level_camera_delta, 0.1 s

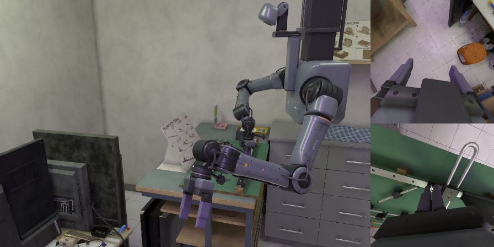R 344 688 1599, 0 100 0, 16 0 -99, 9. L 9 527 779, -24 88 -41, -46 26 85, 94. Base. Camera 769, -1 28 96, 100 2 0

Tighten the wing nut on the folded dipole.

R500499500500500500501 L500500500
